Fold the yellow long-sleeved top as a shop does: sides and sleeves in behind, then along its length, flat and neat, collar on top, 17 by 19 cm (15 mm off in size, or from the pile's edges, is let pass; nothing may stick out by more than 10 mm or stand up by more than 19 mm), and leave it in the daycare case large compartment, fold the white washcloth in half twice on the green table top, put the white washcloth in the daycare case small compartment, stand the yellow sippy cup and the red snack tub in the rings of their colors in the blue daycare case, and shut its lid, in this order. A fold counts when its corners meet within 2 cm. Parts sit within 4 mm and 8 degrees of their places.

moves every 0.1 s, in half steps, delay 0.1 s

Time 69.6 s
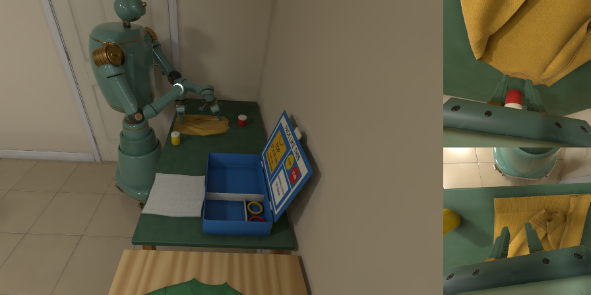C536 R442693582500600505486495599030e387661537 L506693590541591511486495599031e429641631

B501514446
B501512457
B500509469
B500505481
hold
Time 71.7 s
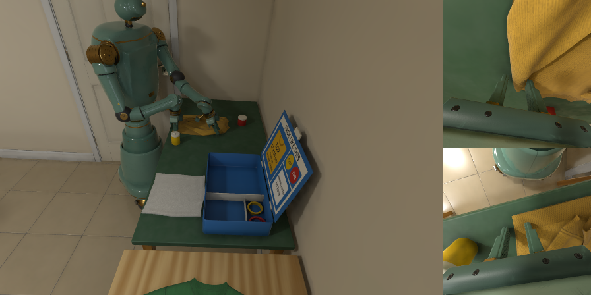C536 R437706573500600505502495600030e369665545 L504705573542591504502495600034e434637622

hold
R500500500
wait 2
R498502501 L500500500
R498504501 L503504500
R498504501 L503504500
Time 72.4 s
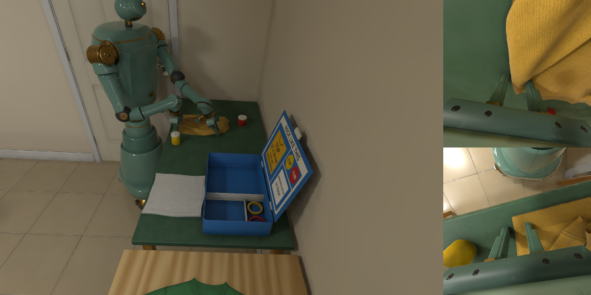C536 R437707573500600505502495600030e369665546 L504706573542591504502495600034e434637622

R498506501 L503504500
L503504500
L503504500
R498504501 L503506500
hold
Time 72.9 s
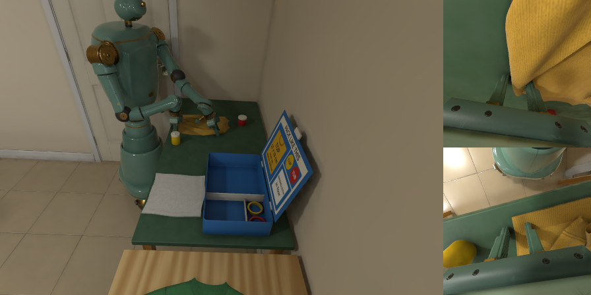C536 R437707573500600505502495600030e369665546 L505707573542591504502495600033e436635621

R500504500
R500504500500500500495 L501506502502500499494
R501506502 L501506504
R501506504500500500492 L500504507500500500494
R501504504
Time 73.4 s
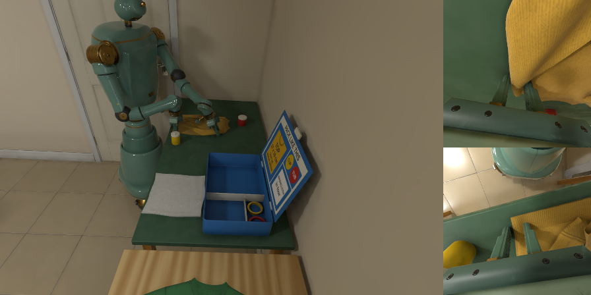C536 R437707573501600505502495600020e369665546 L505707573543590504502494600022e435635622

R501504504498500501493 L500506507500500500492
R499504506 L500506510
R498504504500500500497 L500506510500500500496
R499504506 L500506510
R499504506500500500497 L499506508501500502497
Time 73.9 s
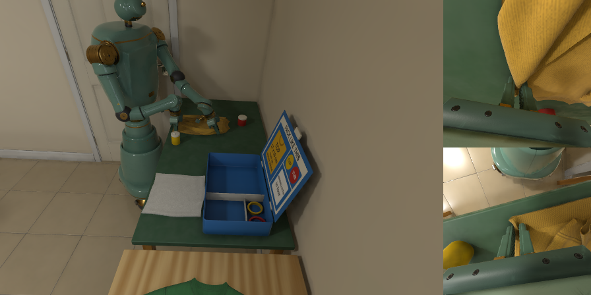C536 R437707574501600505502495600010e369665547 L505707574543590504502495600010e434638623

R499504506 L499506508
R499504506498500501495 L499508508
R499504506 L499508508
R499506506 L500506510
R501504504501500502500 L499506508
